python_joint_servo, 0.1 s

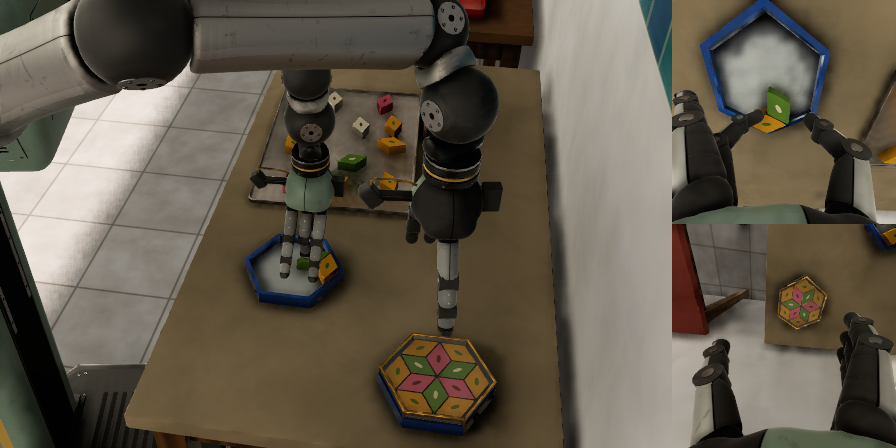R joints 128 29 -141 72 -72 40 35, 630 -342 1091, 0 0 -100, 0 100 0, 126, tips 0 -75 145, 23 74 147, 0 74 147, -23 74 147. L joints 94 6 -109 93 -70 2 73, 479 -22 864, 0 -1 -100, 22 97 -1, 46, tips 0 33 145, 23 -96 135, 0 -31 147, -23 -96 135. Torso joints 741. Base. Camera 489 -1002 1741, 2 76 -65, 100 -3 0
right.servo_j([2.239, 0.503, -2.453, 1.257, -1.265, 0.699, 0.603])
right.gripper.move(0.126)
right.move_thumb(0.000, -0.075, 0.145)
right.move_index(0.023, 0.074, 0.147)
right.move_middle(0.000, 0.074, 0.147)
right.move_ring(-0.023, 0.074, 0.147)
left.servo_j([1.634, 0.113, -1.908, 1.623, -1.225, 0.043, 1.281])
left.gripper.move(0.046)
left.move_thumb(0.000, 0.033, 0.145)
left.move_index(0.023, -0.096, 0.135)
left.move_middle(0.000, -0.031, 0.147)
left.move_ring(-0.023, -0.096, 0.135)
torso.move(0.741)
base.move(0.000, 0.000, 0.000)

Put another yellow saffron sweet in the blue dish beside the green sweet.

right.servo_j([2.248, 0.495, -2.457, 1.248, -1.275, 0.711, 0.594])
left.servo_j([1.695, 0.191, -1.948, 1.722, -1.191, 0.068, 1.147])
left.gripper.move(0.050)
left.move_thumb(0.000, 0.035, 0.145)
left.move_index(0.023, -0.100, 0.131)
left.move_middle(0.000, -0.033, 0.147)
left.move_ring(-0.023, -0.100, 0.131)
torso.move(0.734)
